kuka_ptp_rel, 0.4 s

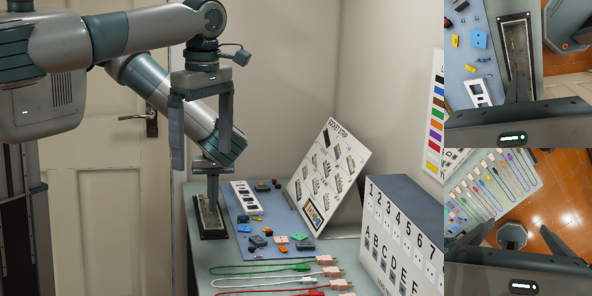R joints 100 16 -87 86 -81 97 -108, 625 -15 435, 0 0 -100, 0 -100 0, 128. L joints 61 3 122 124 -49 -84 -3, 209 533 40, 0 0 -100, -71 -71 0, 0. Torso joints 821. Base. Camera 1361 -894 803, -59 75 -30, 79 62 1

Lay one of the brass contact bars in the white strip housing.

L: PTP_REL {A1 -0.50, A2 -0.05, A3 0.54, A4 -0.82, A5 0.63, A6 0.53, A7 0.33}
L: GRIP(0.3)
